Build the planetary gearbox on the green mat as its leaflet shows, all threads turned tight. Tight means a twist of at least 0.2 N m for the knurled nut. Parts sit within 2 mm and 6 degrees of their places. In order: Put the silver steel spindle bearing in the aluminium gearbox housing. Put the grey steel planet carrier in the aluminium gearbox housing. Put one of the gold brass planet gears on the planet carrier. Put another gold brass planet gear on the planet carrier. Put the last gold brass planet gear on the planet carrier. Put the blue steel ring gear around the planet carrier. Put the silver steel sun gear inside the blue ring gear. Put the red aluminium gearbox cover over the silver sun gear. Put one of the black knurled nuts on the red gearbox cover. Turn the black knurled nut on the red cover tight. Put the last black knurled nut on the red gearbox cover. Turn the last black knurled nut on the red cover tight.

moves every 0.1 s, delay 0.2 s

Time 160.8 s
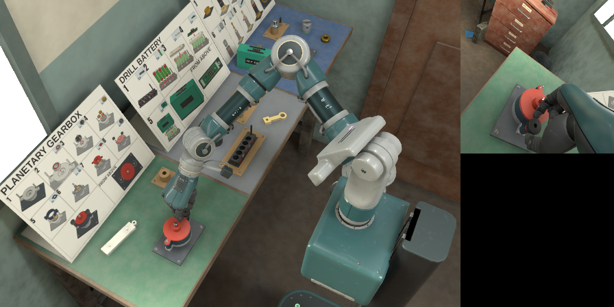C555 R467798410500600500448500415017t514523624i516567626m506545562r490543556l478542551e539711472

R500499498500447500500i500502500m500498507r500499505l500499504
R501499497500447499500i499501500m500500506r500499503l501499506
R501499497501447499500m500501505r500500502
R501500498501447500500m500500502l501499504
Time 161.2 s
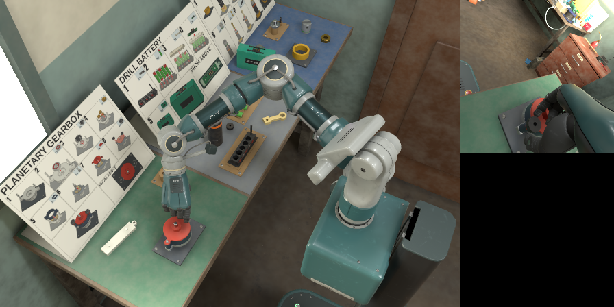C555 R467797410499600500520500402018t515523624i516570626m506542570r490541561l478540555e530728471

R500500498501447500500m500500502r500500502l500500502
R500500498502447500500r500500502e471499462
R501500498502446500500
R501499498502446500500m500501501r500500502
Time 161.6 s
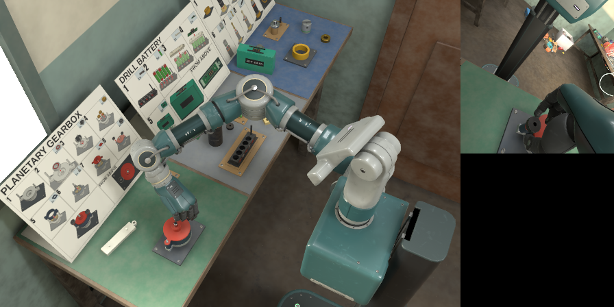C555 R467797410499600499583500445019t515523624i515570626m507543573r490541563l479539559e516732458

R501499498502447500500
R500499498502447500500r500499501e490482475
R500500499502447500500r500499501e494476479
R501499499502447501500
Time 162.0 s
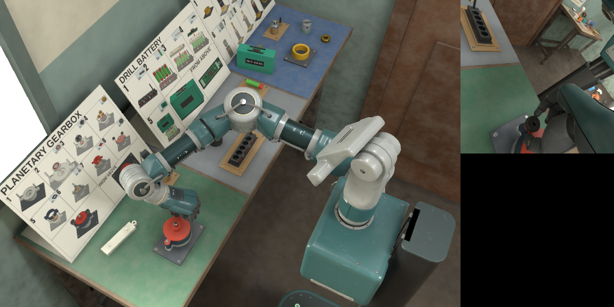C555 R467797409500600499598500520019t515523624i515570626m507544574r490541565l479539559e509731446

R501499499501447501500
R501500500501447500500
R500500499501447500500e508482505
R500499499501448500500
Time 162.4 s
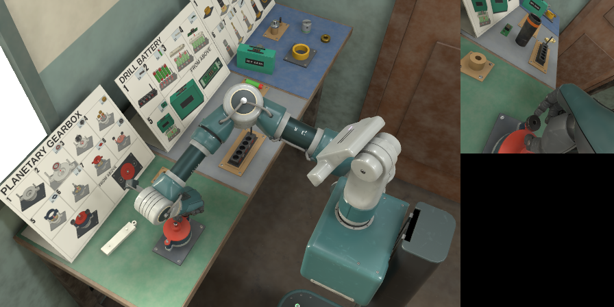C555 R467797410500600500554500584019t515523624i515570626m507544574r490540566l479539559e508722441

R501499499501448500500e515490521
R501500499500448500500
R501500499500447500500
R501499499500447500500
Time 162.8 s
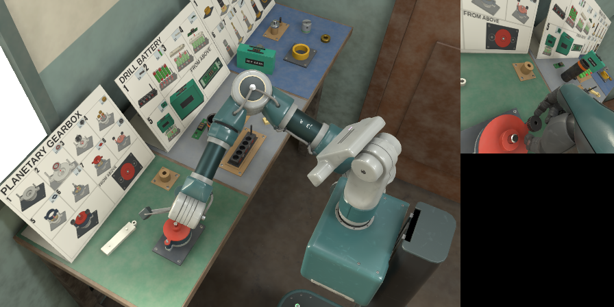C555 R467797410500600500479500598019t515523624i515570626m507544574r490540566l479539559e513715446

R501499499500448501500
R501500500500448501500
R501500499500447500500e536500533
R500500499500447500500
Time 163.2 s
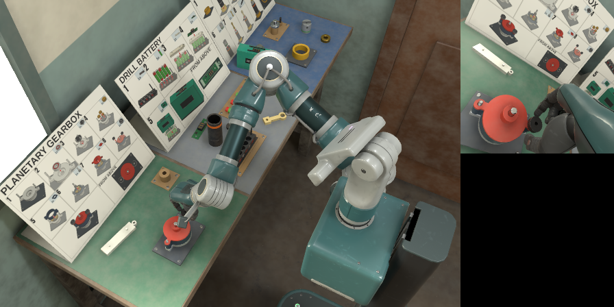C555 R467797410500600500416500554019t515523624i515570626m507544574r490540566l479539559e524712460

R499499499500450500500
R499499500499460501500e520493510
R499499499499470501500
R500500499500475500500
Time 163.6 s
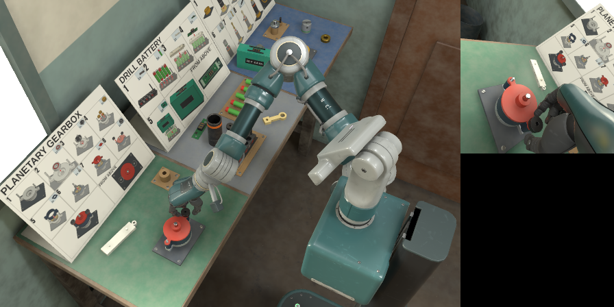C555 R468798410501600501401501489019t515523624i515570626m507544574r490540566l479539559e538712471

R500500499500476500500
R499499499499483500500
hold
hold
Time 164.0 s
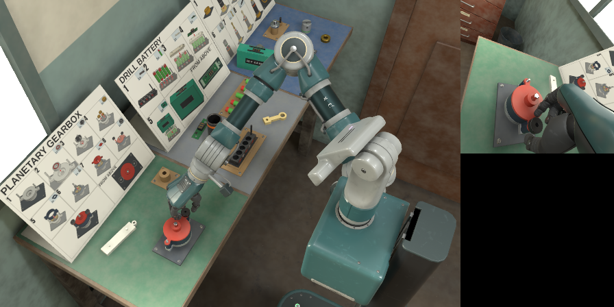C555 R467798410500600501415500447019t515523624i515570626m507544574r490540566l479539559e541707471

hold
Rt500503501i500495500e501505503
R501499499t500504500i500494500e502508505
Rt500505500i500494500e502509506
R500500499500501501500t500505500i501494500e502508505
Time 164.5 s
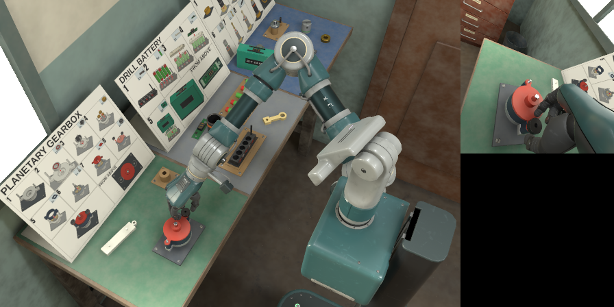C555 R467797410500600500417500445018t515524624i515569626m507544574r490540566l479539559e541708471

R500500499500502501500i500498500e501505502
R500500499501503500500t500504499i500495498e500501500
R500500498501507500500t500510497i501488496m500500497r500500498l500500498
R501500498500512500500t501516495i503482494r500500497l501500497
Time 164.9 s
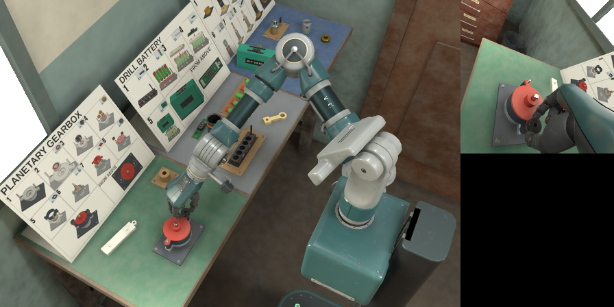C555 R467797410500600500416499446012t515527625i515564626m507544574r490540566l479539559e542711473

R502501499500522499500t502518495m500500497e499516507
R501500499500532499500t503518495i503483495m500500497r500500497l501501497e495526508
R501500499500539500500i502482494m500500497r500500497
R501500499500545501500m500500497l500500498
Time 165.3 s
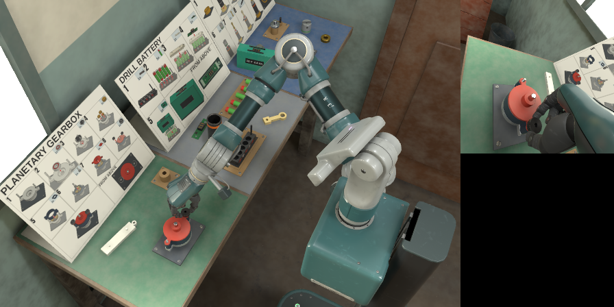C555 R467797410501600500407501463010t514529624i516563625m507544572r491540563l479539557e541713474

R501500498500550500500t503516495m500500497r500500497l500500498
R501500498500553500500e463499470
R501500498500553499500t502516495m500500497r499501497l500501498
R501500498501553499500
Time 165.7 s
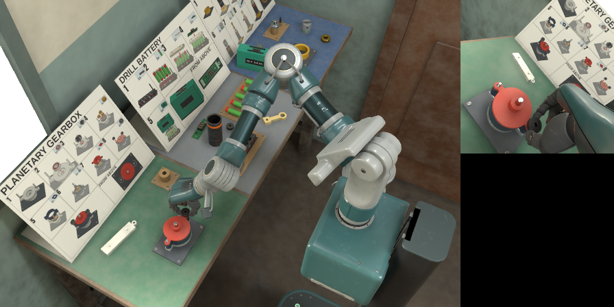C555 R467797410500600499404500527010t515529624i515564626m507544568r491540560l479540554e533718470

R501500498501553499500m500500497l500501498
R502500498500553499500
R502500498500553499500m500501498r500501499l500501499e477511472
R502500498500553499500e481501470
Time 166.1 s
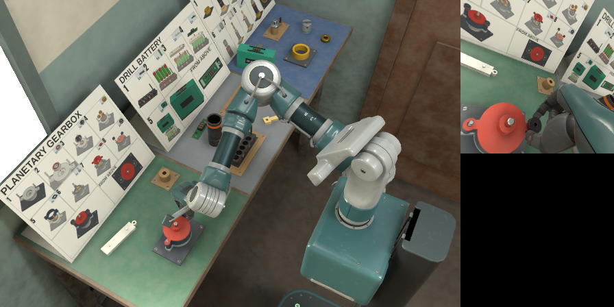C555 R467797410499600500443500582010t515529624i515564626m507544565r490541558l479541552e518720456

R502500497499553499500e485493470
R501499497499552499500t501516495r500502499e489498478
R501499497499552500500
R501500497499553500500
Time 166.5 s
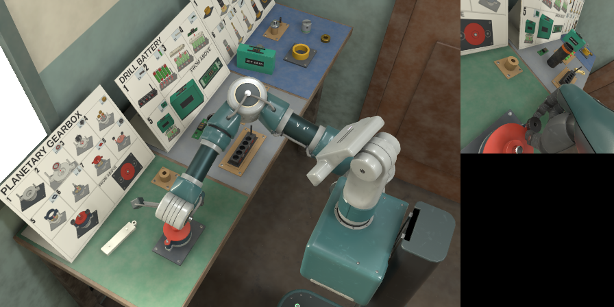C555 R467797410499600500527500596010t516529624i515564626m507545563r490541557l478542551e510720444

R501500497499553500500
R500500497499552500500
R500500497499552500500e504512512
R500500498499552500500
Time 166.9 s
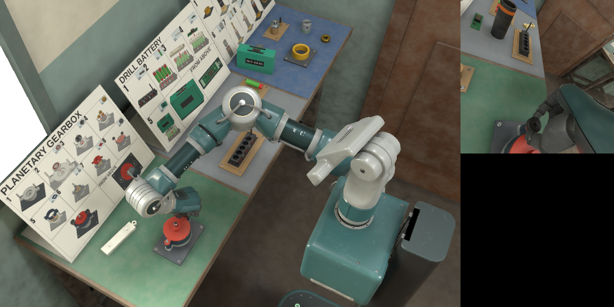C555 R467797410500600501587500549010t517529624i515564626m507545563r490543556l478542551e508725442

R500500498499553500500
R500499498499553501500t499516495
R500499498499552501500
R500499498499552501500
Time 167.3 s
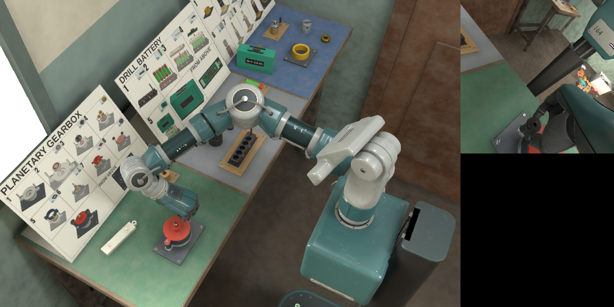C555 R467797410500600501596500474010t517529624i515563626m507545563r490543556l478542551e511729449

R500499498499553500500
R500499499499553500500
R500499499500552501500
R500499499500552501500
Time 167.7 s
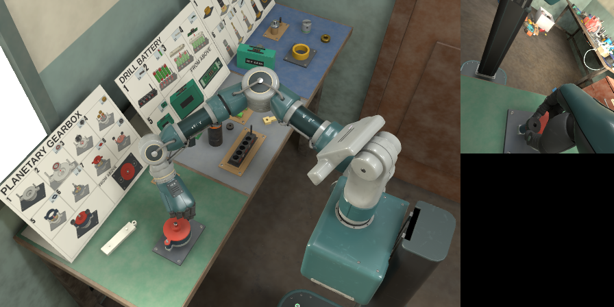C555 R467797410500600500550500413011t516528624i515563625m507545563r490543556l478542551e522729464

R499499499499552501500
R499499498499552501500
R500499498499546501500e512447486
R500499498499527501500
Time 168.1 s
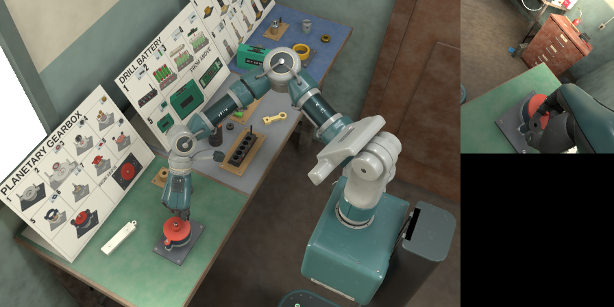C555 R467798410500600501475501403011t515528624i515563625m507545563r490543556l478542551e536721473

R500499499500510500500
hold
R500499499
Rt502513497i502488497
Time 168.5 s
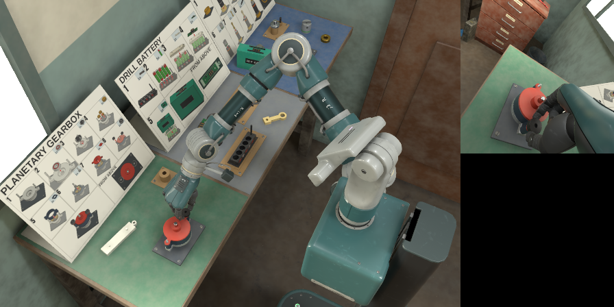C555 R467798410500600500436500423011t514528624i515562625m507545563r490543556l478542551e539706469

R500499499500499501500t500504499i500497499
Rt500499500i500501500
R500499499500499500500t500499500i500501500
R500500498501498500500t500498500i500501500
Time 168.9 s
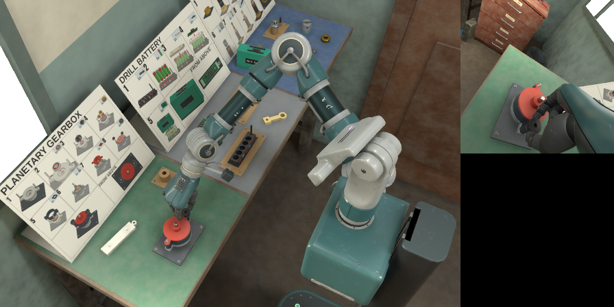C555 R467797410500600500437500423012t514527624i515564626m507545563r490543556l478542551e539706469

R500500498501495500500t500498500i500502500
R501500498500488500500t500495500i500506500m500500502r500499502l500499501
R501500499500471499500m500499505r500498504l501498503
R500500500501455499500t501498500i500503500m499500506r500497505l501498506
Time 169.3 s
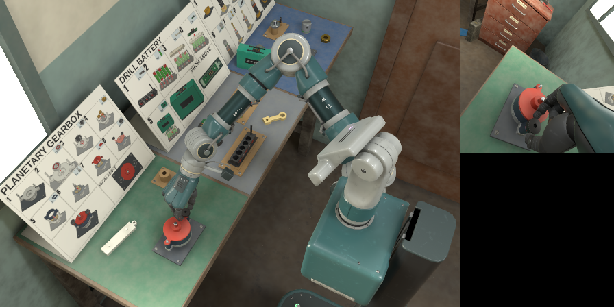C555 R467797410500600501441500419016t514525624i515566626m507545563r490543556l478542551e539707470

R500500500501448500500t501501500m499500506r500499506
R500500498500447500500m500500506
R501500497500447500500m500499504r500501503l500500502
R501500497500447499500m500499503r500500502l500500502
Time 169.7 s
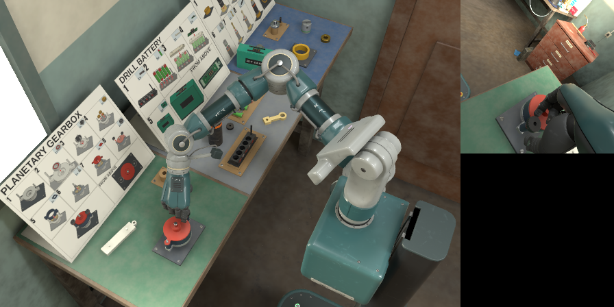C555 R467797410500600501502501400020t515522624i515571626m506544570r490540563l479540557e533724472

R501499498501447499500r500500502
R501500498502447500500
R500500498502447500500m500500501l500499501
R501500498502447500500e475497464
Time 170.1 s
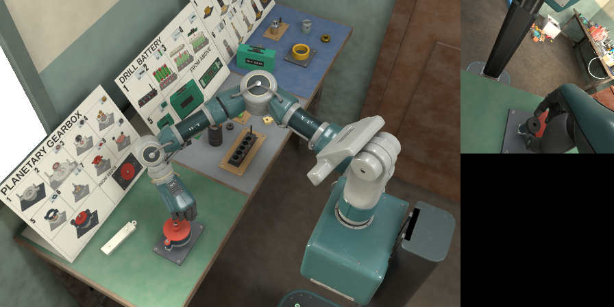C555 R467797410500600499572500431019t515523624i515571626m506543573r490541565l479540559e519731461

R501500498502447500500
R501499499502447500500
R500499498502447500500e490482475
R500499498502447500500e495476480
